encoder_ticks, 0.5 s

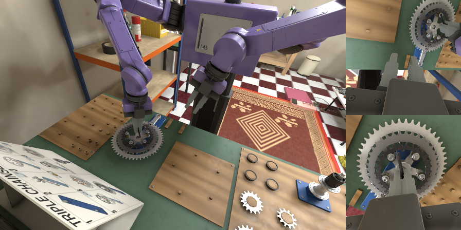R joints 115 33 44 105 -66 -61 33, 502 -174 103, 11 1 -99, 72 -69 7, 4. L joints 126 30 57 121 -61 -52 98, 422 -2 225, 16 -31 -94, 4 -95 32, 22. Torso joints 818. Base. Camera 840 99 546, -70 -28 -65, -43 90 8
3357,2422,2547,3244,1303,1355,2421,4,3483,2393,2700,3424,1358,1452,3163,22,818,0,0,2048

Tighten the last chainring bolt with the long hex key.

3347,2463,2565,3299,1270,1353,2220,0,3484,2393,2700,3424,1360,1451,3163,22,817,0,0,2048
